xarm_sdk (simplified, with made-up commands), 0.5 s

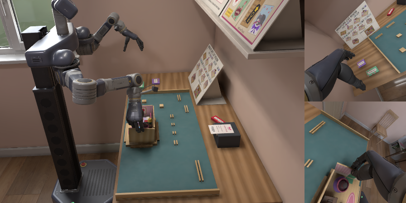R 420 -337 926, 12 10 -99, -13 -98 -12, 0, tips 15 38 124, 23 52 126, 6 54 125, -10 43 56, -22 42 51. L 367 367 1090, 0 0 -100, -100 0 0, 96, tips 15 12 123, 21 -106 124, 4 -106 125, -13 -107 122, -28 -104 102. Base. Camera 479 -1437 1697, 0 87 -49, 100 -2 -4
right.set_servo_cartesian([419.7, -336.7, 925.9, -173.1, -6.0, -8.4])
right.set_gripper_position(1)
right.move_thumb(14.6, 37.7, 124.4)
right.move_index(22.6, 51.9, 125.5)
right.move_middle(6.3, 53.9, 125.3)
right.move_ring(-10.0, 43.2, 55.8)
right.move_little(-21.7, 41.7, 51.1)
left.set_servo_cartesian([367.0, 367.3, 1089.8, 179.8, 0.0, -90.0])
left.set_gripper_position(850)
left.move_thumb(15.1, 12.0, 123.1)
left.move_index(21.1, -105.7, 124.2)
left.move_middle(4.0, -106.2, 125.3)
left.move_ring(-12.5, -106.9, 121.5)
left.move_little(-28.1, -104.4, 102.2)
base.move(0.0, 0.0, 0.0)

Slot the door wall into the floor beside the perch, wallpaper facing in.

right.set_servo_cartesian([419.7, -323.8, 921.5, -179.8, -9.2, -6.5])
right.set_gripper_position(3)
right.move_thumb(17.1, 53.7, 118.5)
right.move_index(20.6, 41.7, 121.3)
right.move_middle(5.4, 47.0, 122.0)
right.move_ring(-10.1, 43.5, 55.6)
right.move_little(-21.3, 41.7, 51.1)
left.set_servo_cartesian([367.3, 367.6, 1090.4, 179.9, -0.1, -90.0])
base.move(-0.1, 0.1, 0.0)
